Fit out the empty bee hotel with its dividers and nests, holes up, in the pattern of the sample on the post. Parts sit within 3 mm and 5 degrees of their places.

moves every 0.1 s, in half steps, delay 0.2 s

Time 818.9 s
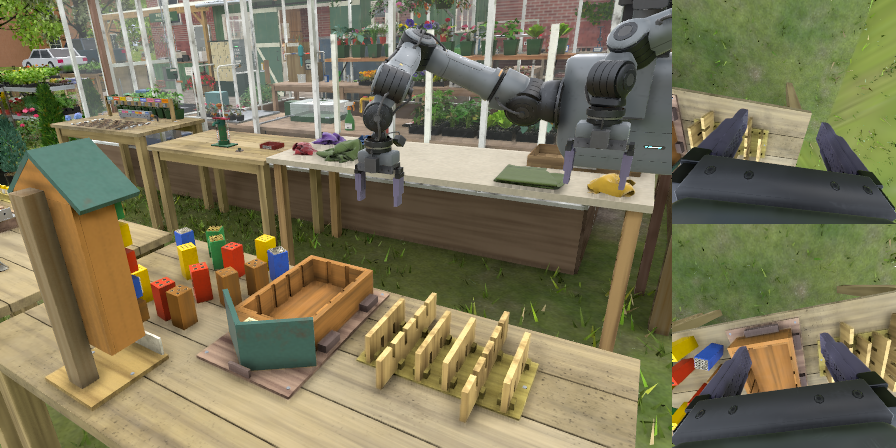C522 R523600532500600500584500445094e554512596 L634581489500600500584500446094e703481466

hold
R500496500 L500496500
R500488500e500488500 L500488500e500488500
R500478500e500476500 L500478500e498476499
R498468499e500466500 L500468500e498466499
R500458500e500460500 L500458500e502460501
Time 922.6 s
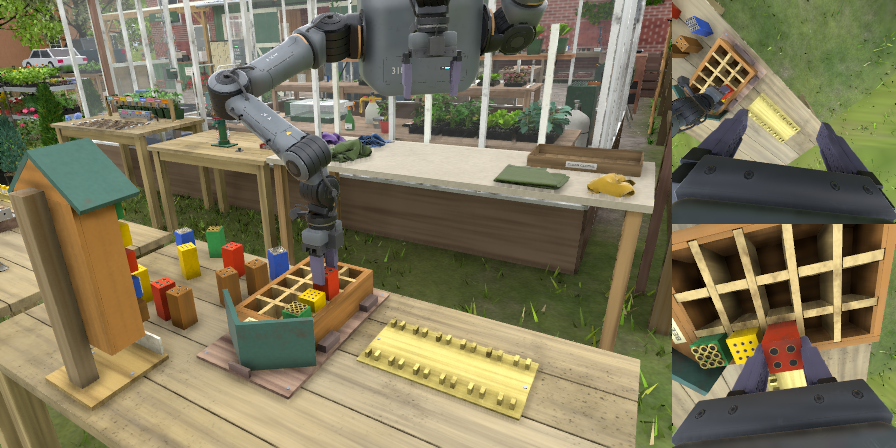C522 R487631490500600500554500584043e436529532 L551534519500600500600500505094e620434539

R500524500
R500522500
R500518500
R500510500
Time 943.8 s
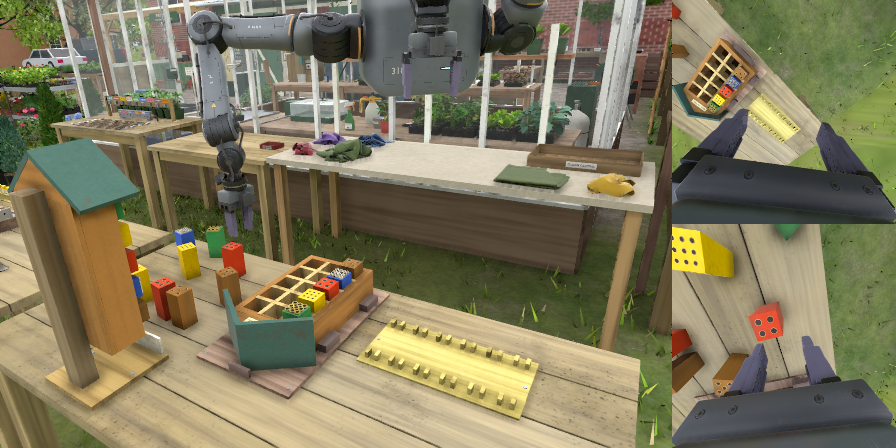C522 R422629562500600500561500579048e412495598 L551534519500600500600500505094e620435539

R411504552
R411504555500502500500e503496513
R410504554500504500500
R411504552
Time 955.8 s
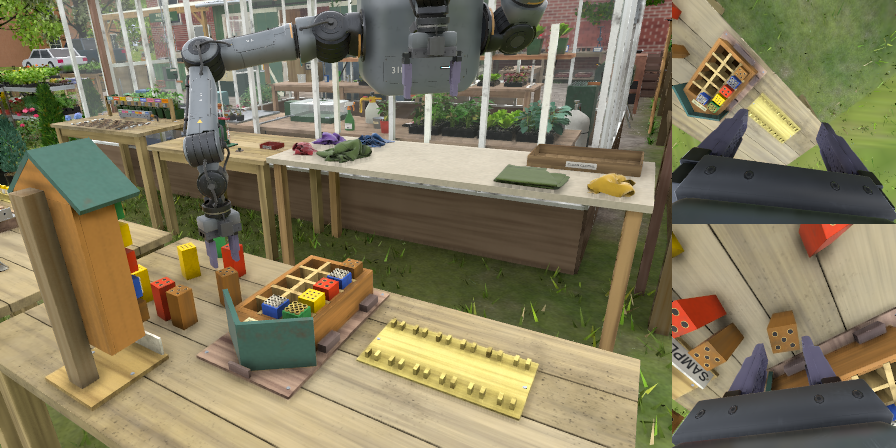C522 R421632519500600500580500560048e413511572 L551534519500600500600500505094e620434538

R502526499500500500520
R502550499
R503556500
R498546501
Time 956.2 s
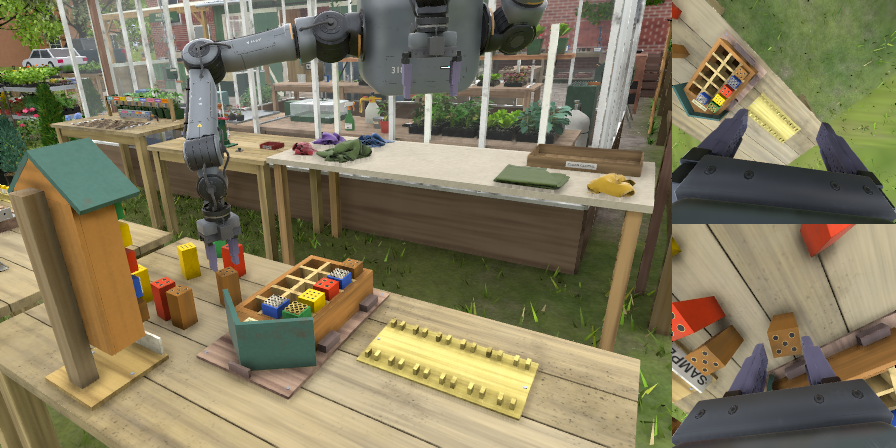C522 R421636519500600500580500560048e413513571 L551534519500600500600500505094e620434538

R500526500
R501508502
hold
hold
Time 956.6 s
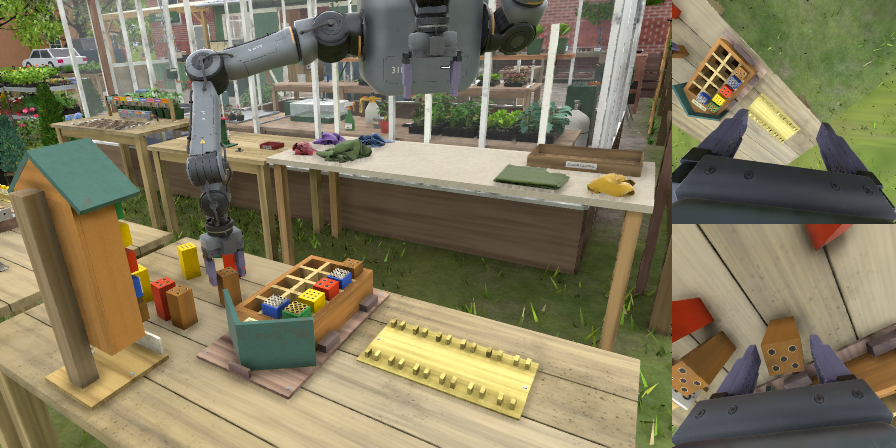C522 R422644519500600500580500560068e415519568 L551534519500600500600500505094e620434538

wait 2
R500500500500500500460
R500500500500500500460
R500500500500500500460
hold
R500500500500500500460
R500500500500500500460
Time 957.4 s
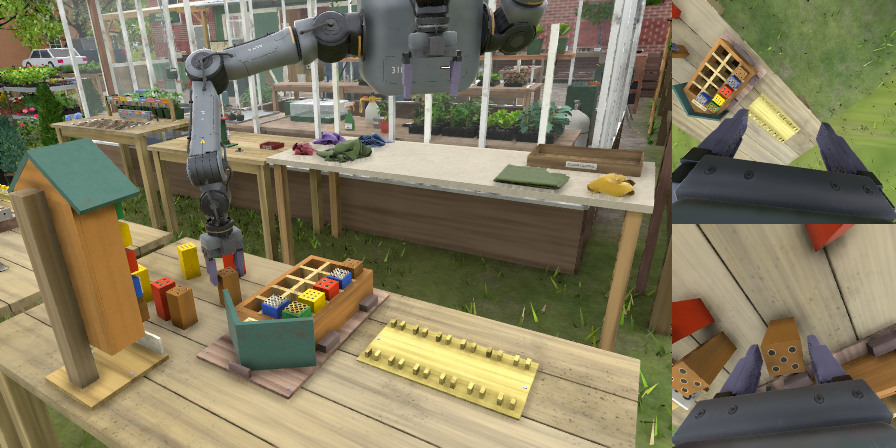C522 R422644519500600500580500560055e415519568 L551534519500600500600500505094e620434538

R500500500500500500490
R500500500500500500490
R500488500500500500490
R500466500
R507442492500496500500
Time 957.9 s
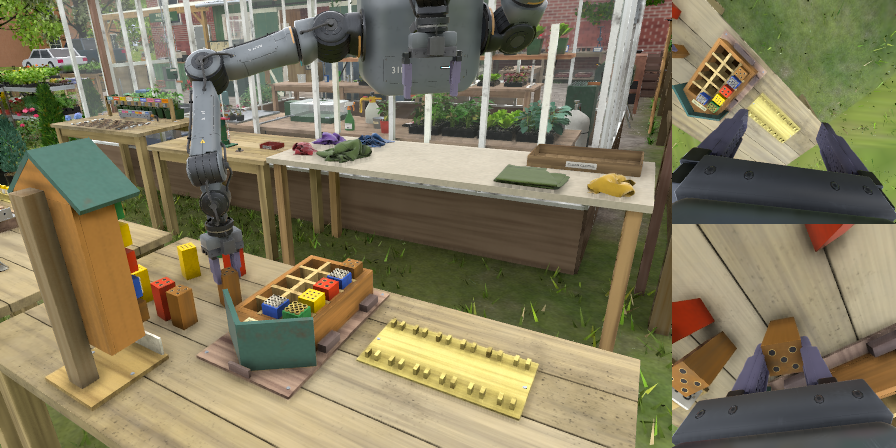C522 R422644519500600500580500560043e415519568 L551534519500600500600500505094e620434538

R522424483500490500500
R538422470500486500500
R551430462502486499500
R562442453502486499500
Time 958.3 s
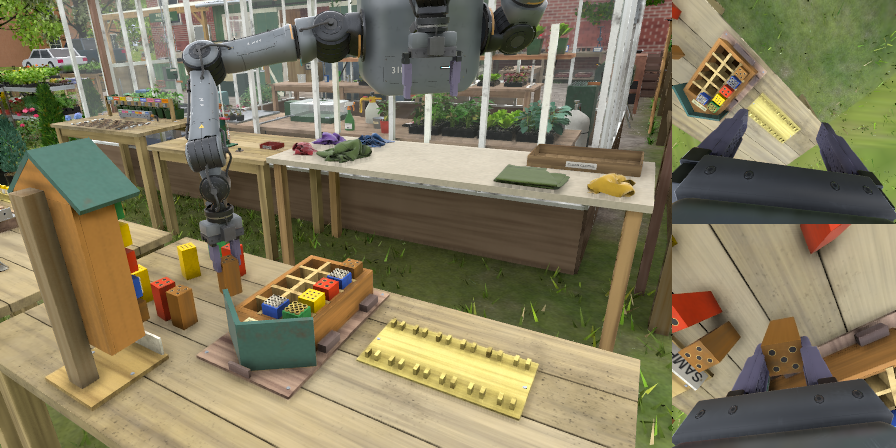C522 R424633518500600500578500563043e413512571 L551534519500600500600500505094e620434538

R569450448500484500500e510514461
R575458446500484500500e514516450
R577466442500484500500
R578476444500486500500
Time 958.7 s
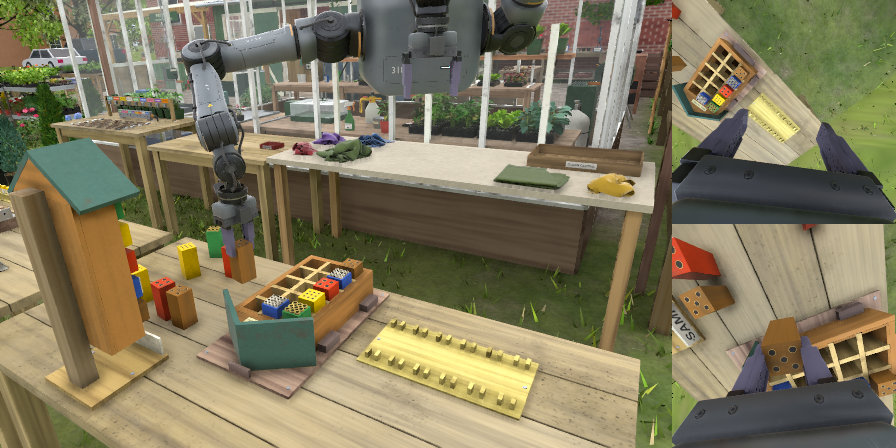C522 R437619508500600500570500572043e414513567 L551534519500600500600500505094e620434538

R579482442500486500500
R578494444500484500500
R573512444500486500500
R556528458500490500500e535520447
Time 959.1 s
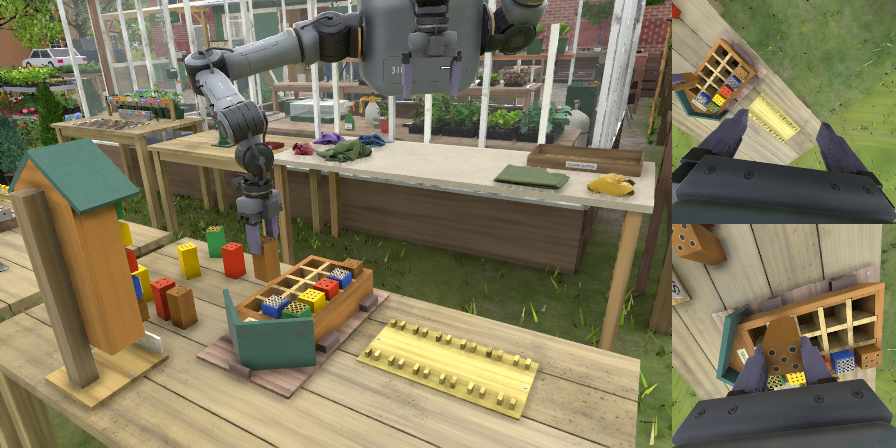C522 R454613495500600500561500579043e419519553 L551534519500600500600500505094e620434538

R529536479500494500500e522508467
R508528494
R500514500
hold
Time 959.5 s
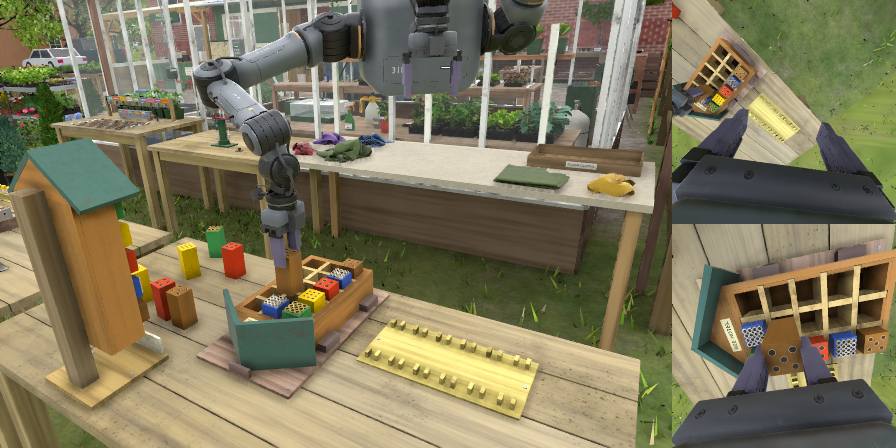C522 R466618486500600500554500584043e427524541 L551534519500600500600500505094e620434538

hold
hold
R500508500
R500516500
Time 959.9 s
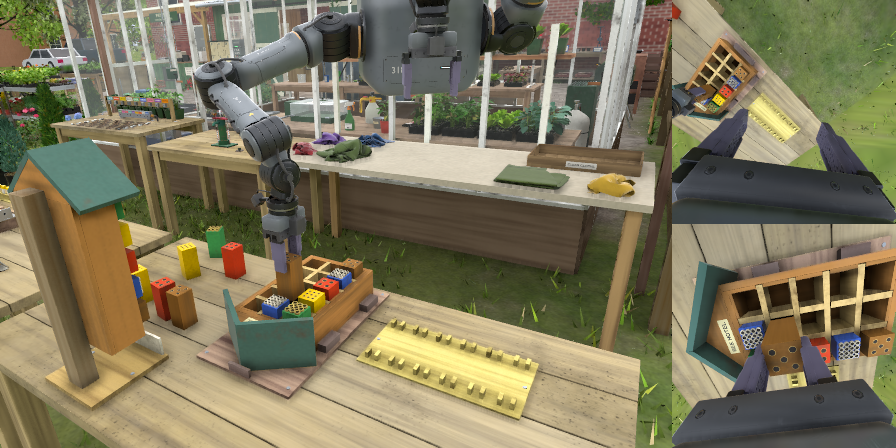C522 R466620486500600500554500584043e428524541 L551534519500600500600500504094e620434538

R500520500
R500520500499500498500
R500520500
R500520500
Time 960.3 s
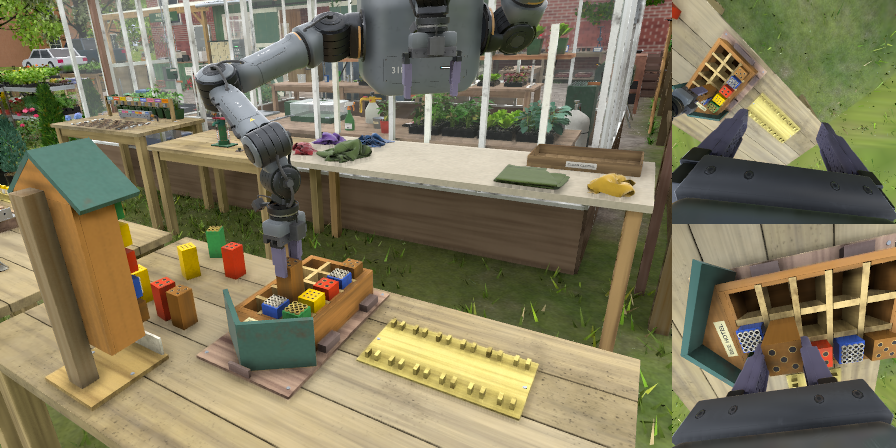C522 R467623486500600500554500584043e428526541 L551534519500600500600500505094e620434538

R502520499
R500522500
R498524501
R500524500
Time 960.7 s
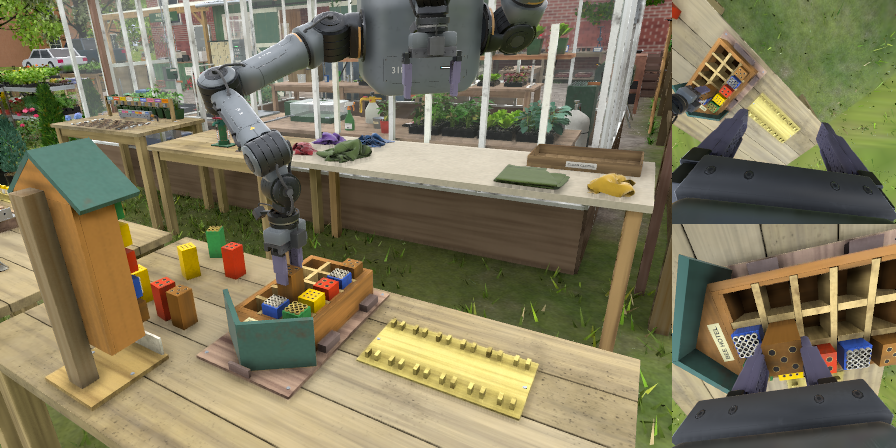C522 R467628486501600500554500584043e429528541 L551534519500600500600500505094e620434538

R500524500
R500524500
R500524500
R500524500
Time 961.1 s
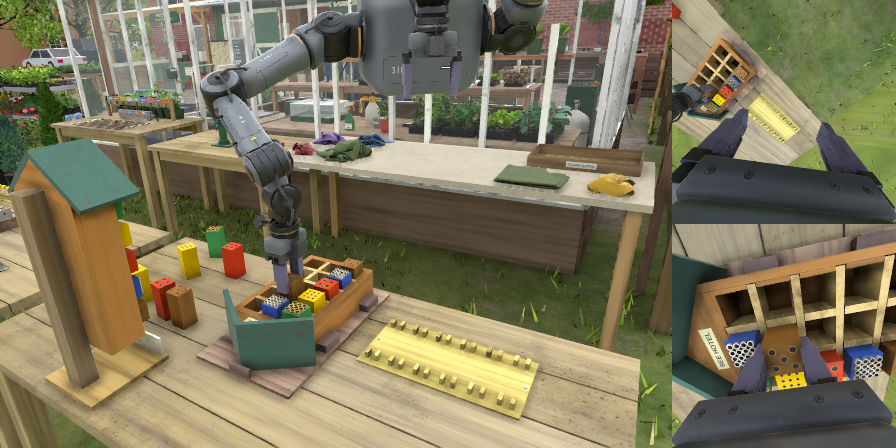C522 R467634486501600500554500584043e430530540 L551534519500600500600500505094e620434538

R500522500
R500518500
R500510500
hold
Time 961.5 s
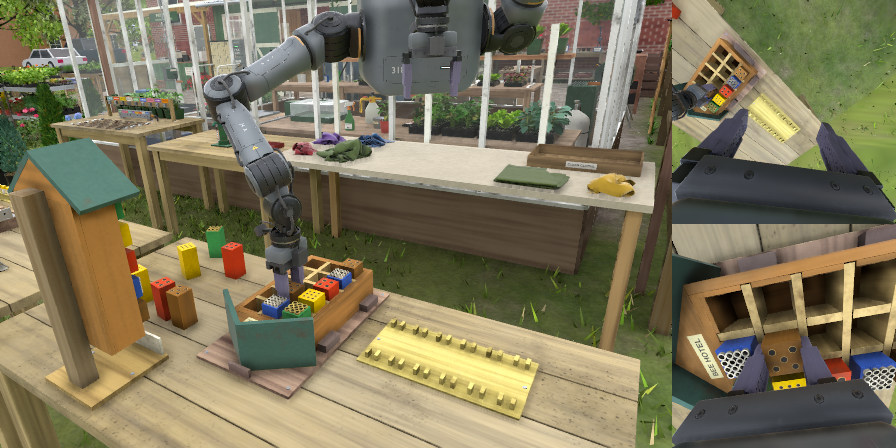C522 R466639486501600500554500584043e432533540 L551534519500600500600500505094e620434538

hold
R500502500500500500510
R500502500500500500505
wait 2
R499478498
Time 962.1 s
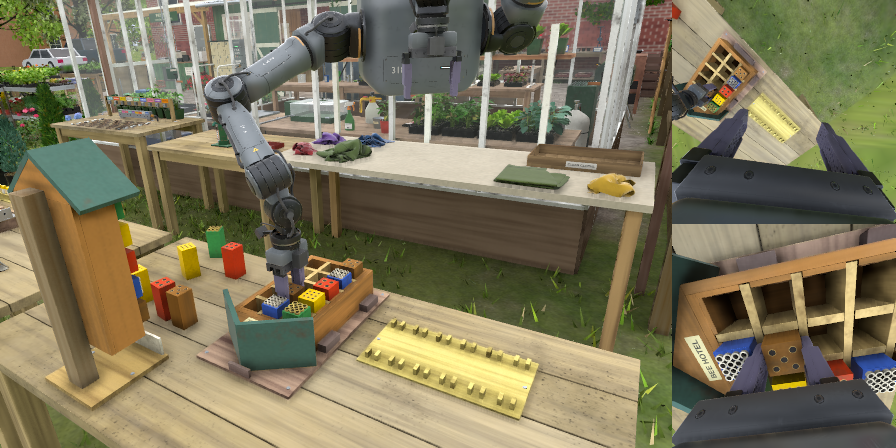C522 R467640486500600500554500584053e432533540 L551534519500600500600500505094e620434538

R500442500
R487432516500498500500
R468456546500496500500
R453482573500494500500
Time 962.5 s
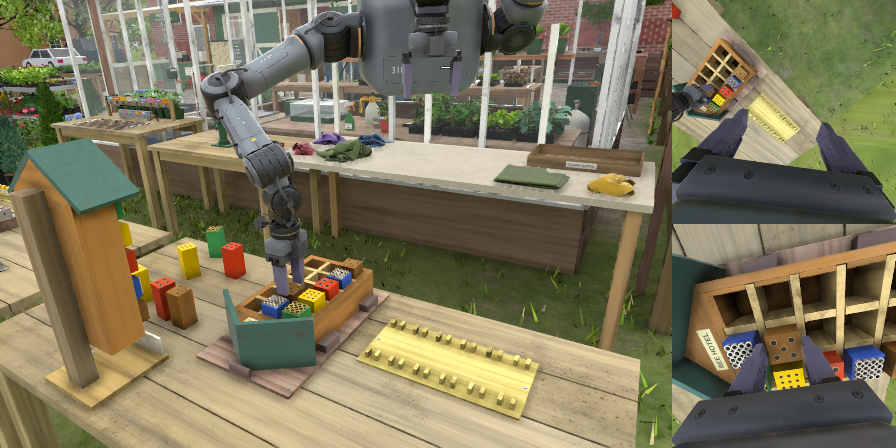C522 R466632486501600499554500584048e431531541 L551534519500600500600500505094e620434538

R447494585500492500500
R444498587500490500500
R441502587500492500500
R443502586500492500500
